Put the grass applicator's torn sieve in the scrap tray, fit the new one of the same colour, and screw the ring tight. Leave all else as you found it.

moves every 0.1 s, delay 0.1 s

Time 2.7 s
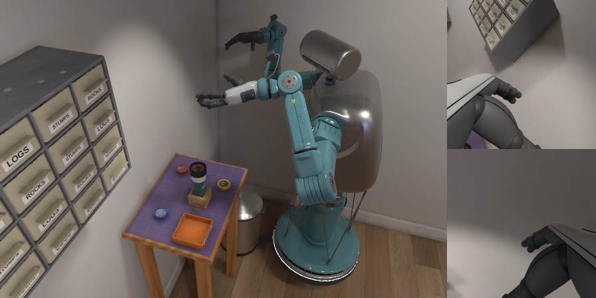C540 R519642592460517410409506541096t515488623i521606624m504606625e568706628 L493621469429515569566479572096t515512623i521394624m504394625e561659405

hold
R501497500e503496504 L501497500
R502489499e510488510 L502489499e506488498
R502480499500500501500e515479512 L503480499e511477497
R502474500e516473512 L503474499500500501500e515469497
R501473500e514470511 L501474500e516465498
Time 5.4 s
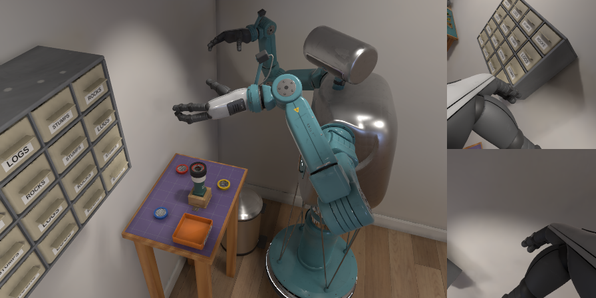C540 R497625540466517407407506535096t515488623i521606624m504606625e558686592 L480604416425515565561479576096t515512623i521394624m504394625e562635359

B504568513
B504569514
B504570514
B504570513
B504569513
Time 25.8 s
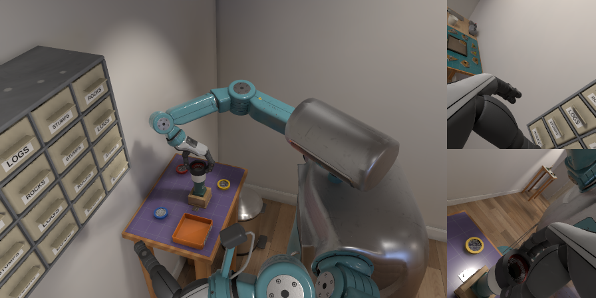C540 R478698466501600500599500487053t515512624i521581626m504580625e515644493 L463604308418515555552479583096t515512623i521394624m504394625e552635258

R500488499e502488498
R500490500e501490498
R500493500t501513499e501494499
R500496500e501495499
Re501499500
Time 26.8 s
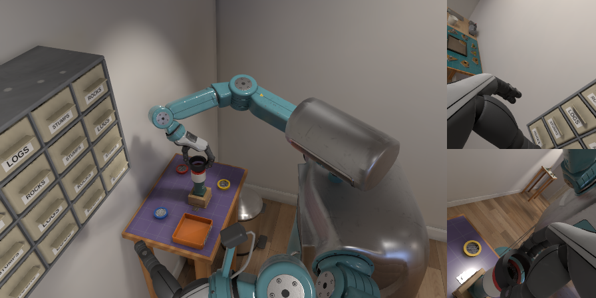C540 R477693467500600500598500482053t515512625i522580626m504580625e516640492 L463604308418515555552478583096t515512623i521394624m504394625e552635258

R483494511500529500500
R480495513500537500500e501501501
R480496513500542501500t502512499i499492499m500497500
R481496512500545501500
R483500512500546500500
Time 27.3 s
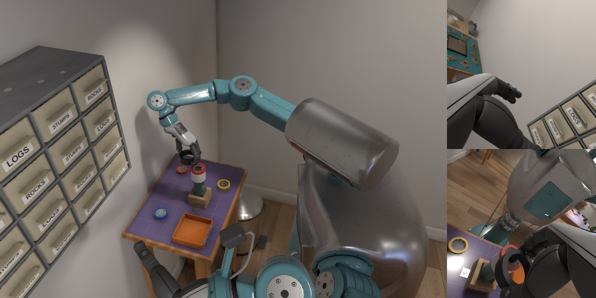C540 R466691474500600500558500419053t515512625i522581626m504580625e517641495 L463604308418515555552478583096t515512623i521394624m504394625e552635258

R484504511500546500500t501513499i499491499e519499521
R486510509500546500500m500496499e524503526
R487517508500547501500e528509530
R487529508500547501500e528511528
R487540508500545501500e526511523
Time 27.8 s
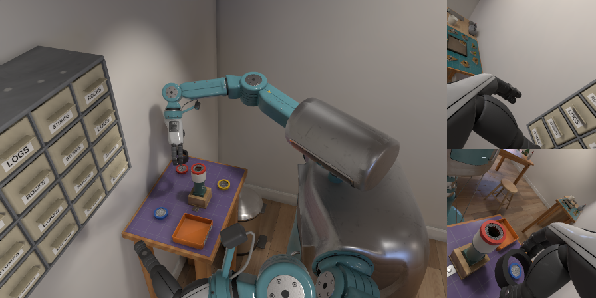C540 R459700478501600500476500403053t515512625i521581626m504579625e529644508 L463604308418515555552479583096t515512623i521394624m504394625e552635258

R487551507500540501500e518515516
R488559506500535501500e509516509
R490561504500526501500e499518502
R492557503500518501500
R495545502500510500500
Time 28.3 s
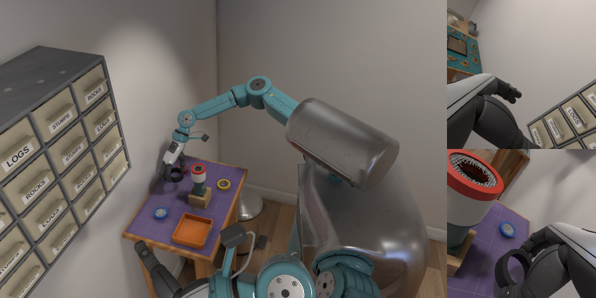C540 R453727481500600500433500426053t515512625i521581626m504579625e532653512 L463604308418515555552479583096t515512623i521394624m504394625e552635258

R498533501500504500500t500510499i500494499m500498500
R499522499t500503500i500498500m500499500
R500515499t500499500i500501500m500501500
R500508499t500499500i500501500m500501500
R500502500t500498500i500502500m500502500
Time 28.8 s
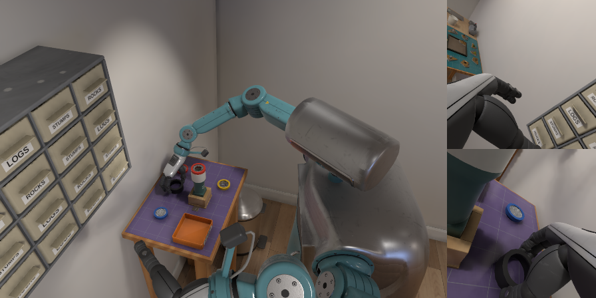C540 R452738481500600500430500428057t515510625i521583625m504581625e531660510 L463604308418515555552478583096t515512623i521394624m504394625e552635258

Rt500498500i500502500m500503500
Rt500495500i500505500m500507500
Rt500495500i500506500m500507500
hold
R500498500
R500489500t500494500i500506500m500506500
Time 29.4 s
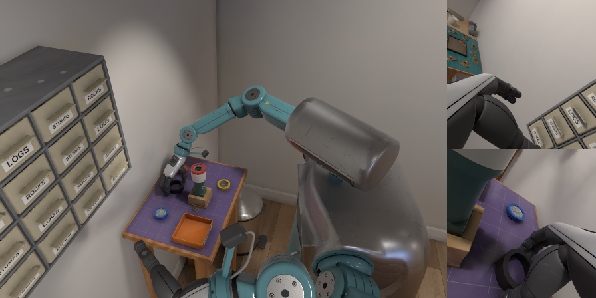C540 R452738481500600500430500428069t515505625i521589626m504589625e531660510 L463604308418515555552478583096t515512623i521394624m504394625e552635258

R502477500500501500500e505483504
R510463499500506500500e516474511
R519454498499511499500e529473517
R528450496497516497500e539479520
R533450495495521496500e544486520
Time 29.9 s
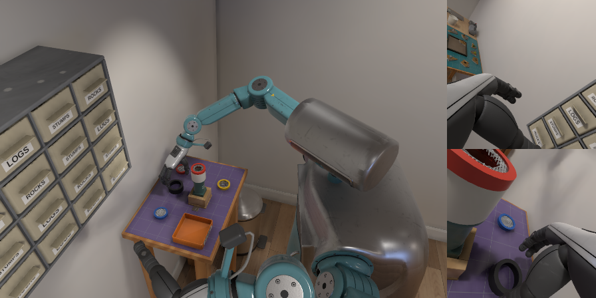C540 R458721481501600499423500436080t515499625i522594626m504594625e542648517 L463603308418515555552479583096t515512623i521394624m504394625e552635258

R535453494492526495500
R535457494488530494500
R530464495483533495500
R524473496480535496500
R517483498478534497500
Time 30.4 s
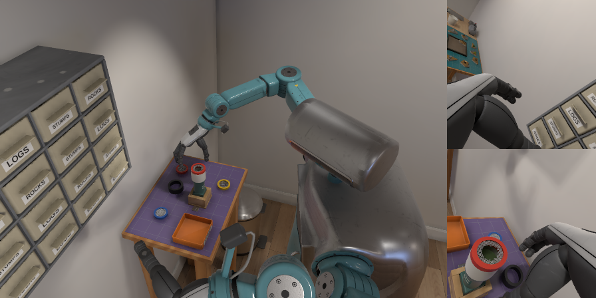C540 R476697477501596473400498490080t515499625i522594626m504594625e566648524 L463603308418515555552479583096t515512623i521394624m504394625e552635258

R511490499478531499500
R507494499480526502500
R506495499482521504500
R506496499485517504500
R506496500488514504500
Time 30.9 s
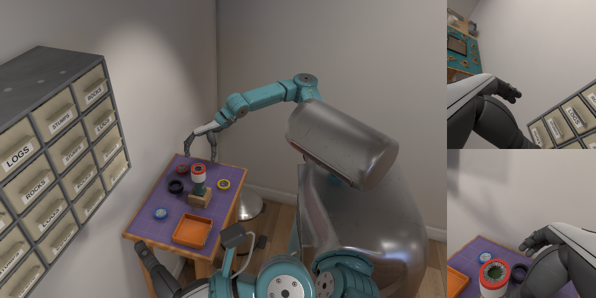C540 R480693475479581445406499535080t515499625i522594626m504594625e579657525 L463604308418515555552478583096t515512623i521394624m504394625e552635258

R506497498490510504500
R506498497492508503500
hold
R501500499498501501500
hold
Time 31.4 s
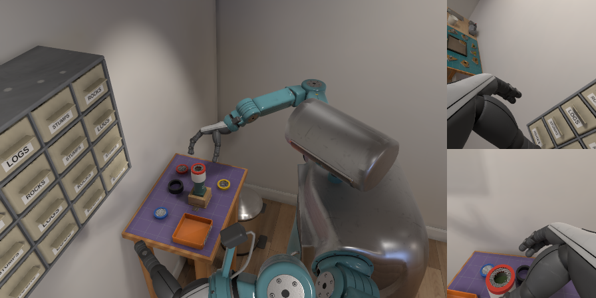C540 R482691474468573440411500546080t515499625i522594626m504594625e585660525 L463604308418515555552478583096t515512623i521394624m504394625e552635258

R500500500500500500500
hold
hold
Rt500499500i499502500m500494499
Rt500496500i497506500m501473491
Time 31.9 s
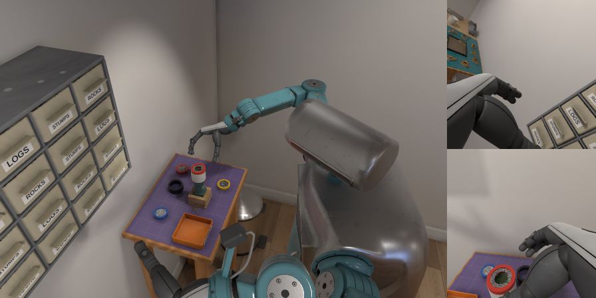C540 R482691474468573439411500546080t515499625i521595626m504593625e585660525 L463604308418515555552478583096t515512623i521394624m504394625e552635258

Rt500492499i495509499m501459474
Rt500491498i495508498m502460460
Rt500493498m502476460
Rt500496499
hold
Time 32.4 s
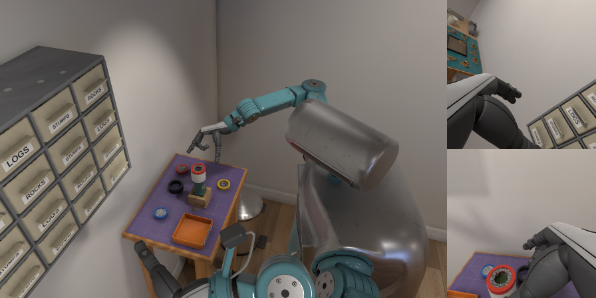C540 R482691474468573439411500546069t515489623i516602625m506544578e585660525 L463604308418515555552479583096t515512623i521394624m504394625e552635258

Rm500500496
hold
Rm500500499
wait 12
R498506496t500510502i499495501
R495512491t500516502i499490501
R494515488t500516501i500490500
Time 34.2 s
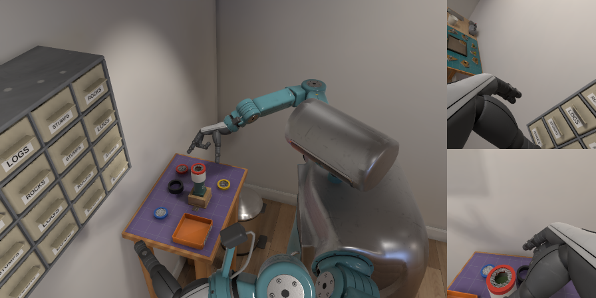C540 R481694472468573439411500546058t515496624i515595627m506543574e583659525 L463604308418515555552479583096t515512623i521394624m504394625e552635258

R494514488t500512500
R495512490t500510500i500499498
R496510492t500513500i500495499
R497506495t500512500i500490500
Rt500510500i500489500
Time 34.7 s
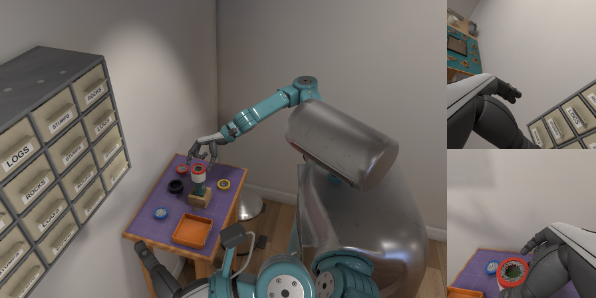C540 R479700468468573439411500546037t515514625i515587626m506543574e576657525 L463604308418515555552478583096t515512623i521394624m504394625e552635258

R500500500t500502500i500489500
Rt500498500i500500499
Rt501503499i501497499m500500499
R500499500t501509498i501495499m500500497
R500493500t501510499i501493500
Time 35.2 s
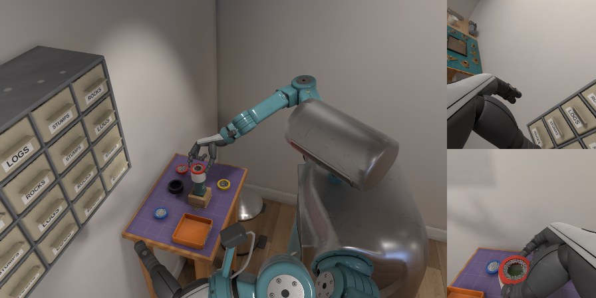C540 R478700467468573439411500546029t515518624i516580625m506544573e576657525 L463604308418515555552479583096t515512623i521394624m504394625e552635258

R499486498t500511498i500490499m500500497
R497485488500502500500t500510499m500500497
R495490476500505500500i501489499m500500497
R492498462501509499500m500500497
R490506452501514499500m500500497
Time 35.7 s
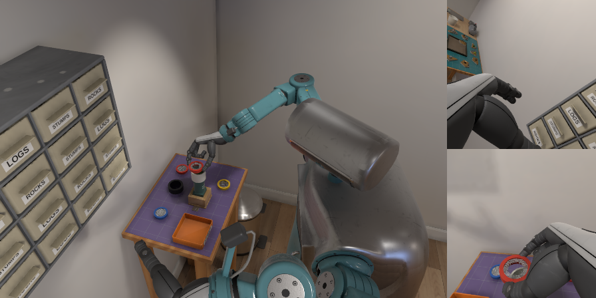C540 R477694461465573441414500551028t515519624i515579625m506544569e565651524 L463604308418515555552479583096t515512623i521394624m504394625e552635258

R490520450500520500500
R491533453499524501500t501511498m501500497e405514457
R494543458499525501500e415548448
R497548462500524501500e436571444
R500547467500520501500m500501498e461574447
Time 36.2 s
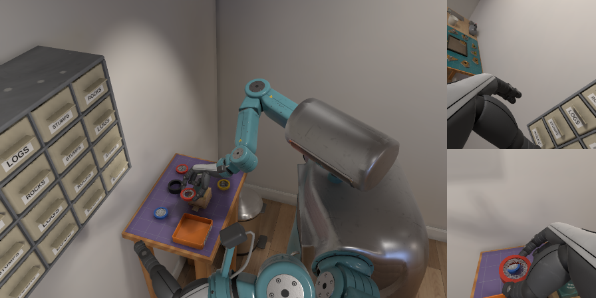C540 R471712435444573461443500582027t515519624i516579625m507544564e522665503 L463604308418515555551478583096t515512623i521394624m504394625e553635258

R501541471500515500500e482566455
R501532480500509500500e496550470
R500522489500504500500e503532484
R500511496e503515494
Re502505499
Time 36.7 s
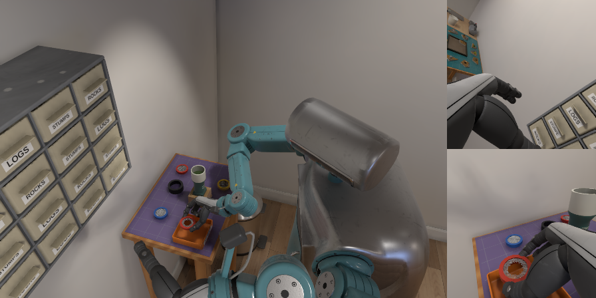C540 R471727426439573470456500590028t515519624i516579625m507545563e519688488 L463604308418515555552478583096t515512623i521394624m504394625e552635258

hold
hold
R500508500e504508500
R501515499500499500500e509516500
R501518499e513520499
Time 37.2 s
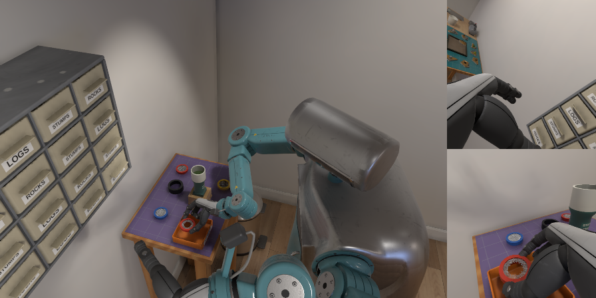C540 R471730426439573470455500590028t515519624i516579625m507545563e521692488 L463604308418515555552478583096t515512623i521394624m504394625e552635258

R500517500t500508499i500492499e513519499
R500517500t500503500i500497500e513518499
R500515500t500499500i500501500e512517499
R500509500t500499500i500501500e508510499
Rt500498500i500502500
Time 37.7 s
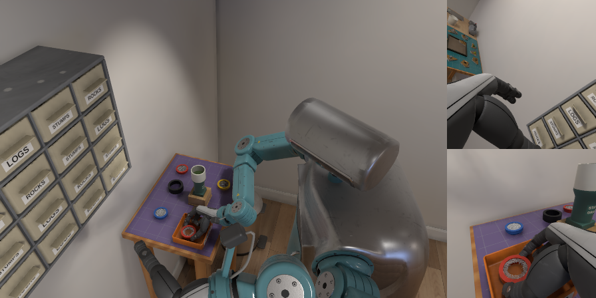C540 R471738426439573469455500589030t515517624i515581625m507545563e527700487 L463604308418515555552478583096t515512623i521394624m504394625e552635258

Rt500498500i500502500
Rt500496500i500504500
Rt500494500i500503500m500499503
Ri500501500m500499506
R500498500i500499500
R500490500m500500506e502502500
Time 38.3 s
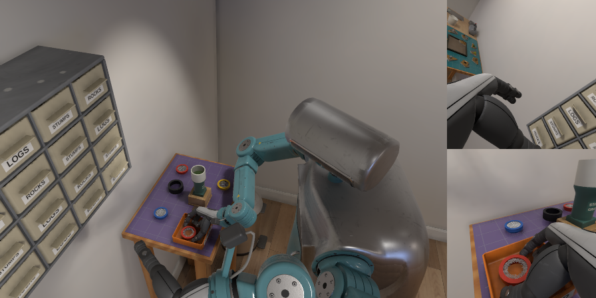C540 R471738426439573469455500589038t515511624i515584625m507544567e527700487 L463604308418515555552478583096t515512623i521394624m504394625e552635258

R499480501m500500506e503502501
R492473505
R483470511t500497500i500502500
R472468519t500494500i500506500
R465467527
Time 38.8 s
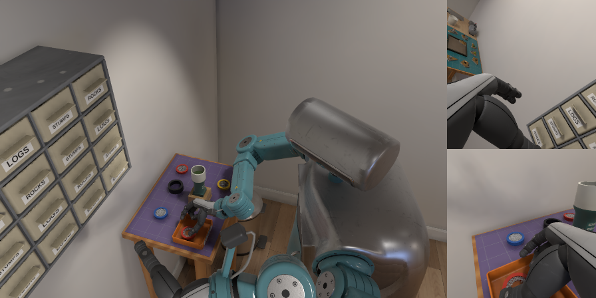C540 R466725429439573469455500589040t515509624i515585625m507543574e526696491 L463604308418515555552478583096t515512623i521394624m504394625e552635258

R464468535e499473522
R466470540i500501500e504472525
R472475546e512475527
R479480552e520479529
R490489557e529483532
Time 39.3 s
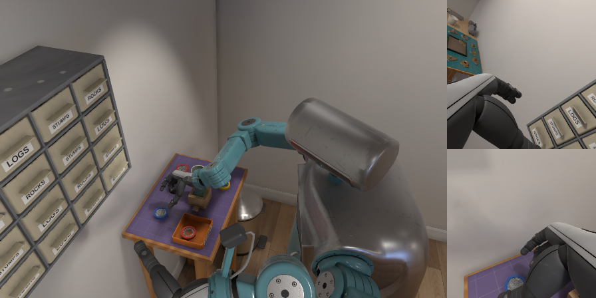C540 R449710450439573469455500589047t515504624i515589625m507543574e530683504 L463604308418515555552478583096t515512623i521394624m504394625e552635258

R499496560500501501500e536485532
R508504560e542486530
R515511558e545486527
R519516555e545486523
R521521553
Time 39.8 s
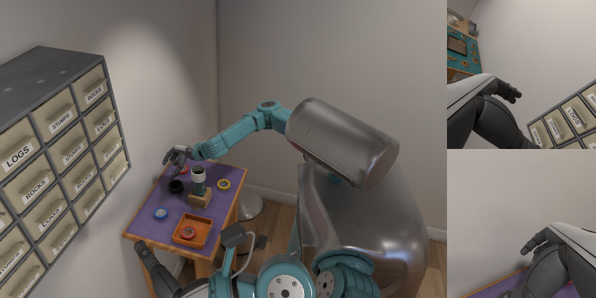C540 R452711481438573470456500590047t515504624i515589625m507543574e552675519 L463604308418515555552479583096t515512623i521394624m504394625e552635258

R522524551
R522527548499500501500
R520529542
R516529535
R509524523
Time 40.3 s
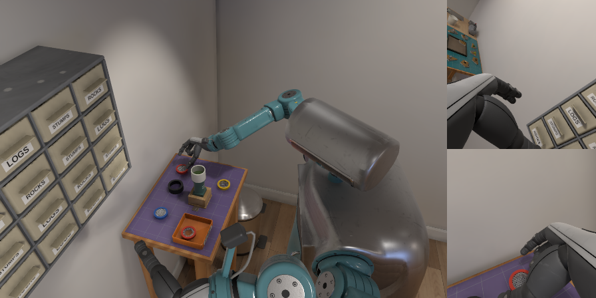C540 R463725506438572469456500590047t515504624i515589625m507543574e569670524 L463604308418515555552479583096t515512623i521394624m504394625e552635258

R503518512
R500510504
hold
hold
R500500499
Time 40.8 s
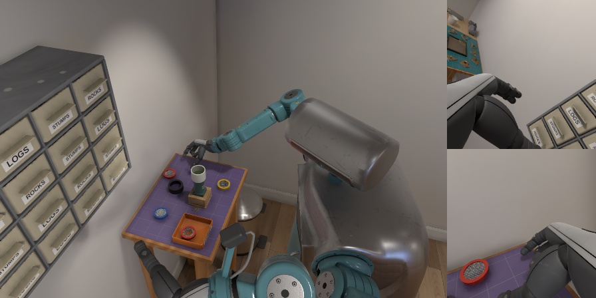C540 R464731511438572469456500590047t515504624i515589625m507543574e569671524 L463604308418515555552478583096t515512623i521394624m504394625e552635258

hold
R498500499
R490501496500498500500
R481502491500495500500
R475502488500491500500
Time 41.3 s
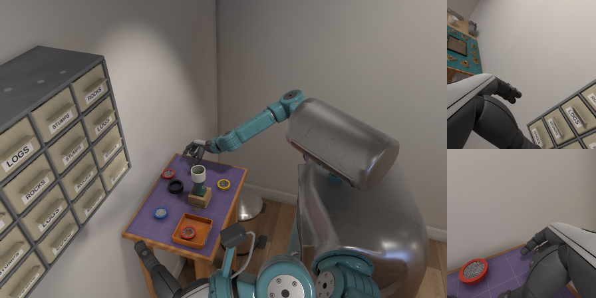C540 R461732510438572468454500589047t515504624i515589625m507543574e566673523 L463604308418515555552479583096t515512623i521394624m504394625e553635258

R473503488501488500500
R472507487501490500500e476509493
R473512485500495500500t500503500i500497500e474511491
R478514487500498500500t500508500i500491500
R486513491t500512500i500488500
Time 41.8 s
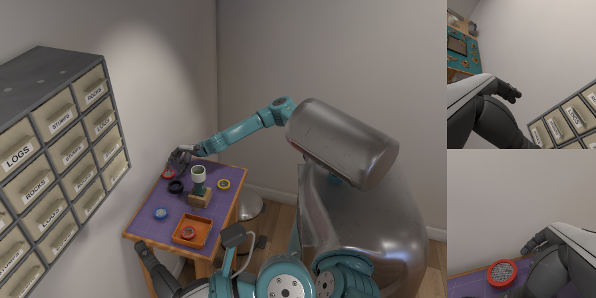C540 R446736501444572459441500581043t515507624i515586625m507543574e554679519 L463604308418515555551478583096t515512623i521394624m504394625e552635258

R494508495t500511500i500488500
Rt500510500i500495500
Rt500498500i500499500
Rt500501500i500496500
R500499500t501504499i501491499m500500497
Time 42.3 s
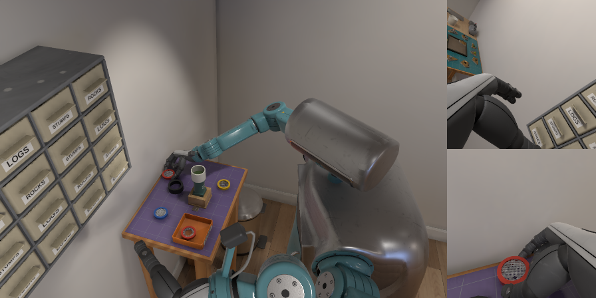C540 R445738500444572459441500581031t515514625i515578626m507543574e553680518 L463604308418515555552479583096t515512623i521394624m504394625e553635258

R501490500t501509499i501489499
R504479499i501491499m500500497
R514469494500498500500t500512498i501489498m500500497
R524464489500496500500m500500497
R533463486500495500500m500500497
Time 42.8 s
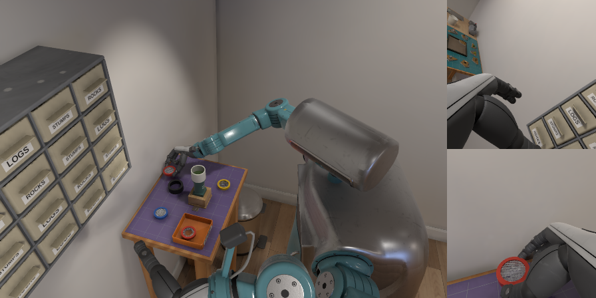C540 R450726498445572458439499579029t515515624i515575625m507544569e559674521 L463604308418515555552478583096t515512623i521394624m504394625e552635258

R539465484499493500500t500511499m500500497
R542465484499490500500
R542464485500488500500m500500497
R541463486500484500500
R538463485499482499500
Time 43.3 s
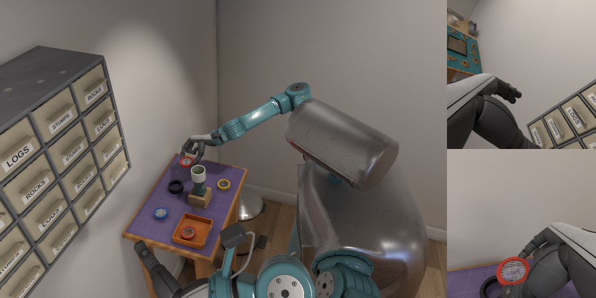C540 R472707489454572449425499566030t515515624i515575625m507544565e579659525 L463604308418515555552478583096t515512623i521394624m504394625e552635258

R532466482499482500500t501512499m500501498
R525472480500484500500
R515483481500489500500
R508492485499493500500
R503497491
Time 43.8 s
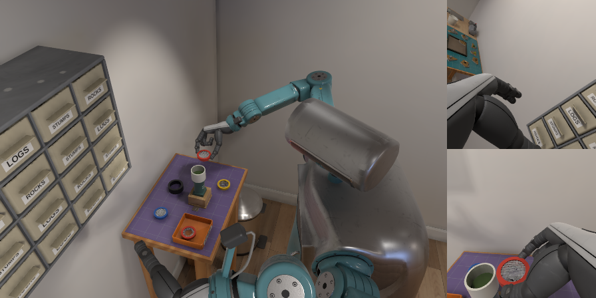C540 R484695480467572439412500547030t515515624i515575625m507545563e589651524 L463604308418515555552478583096t515512623i521394624m504394625e552635258

hold
hold
hold
R495500492
R490500483
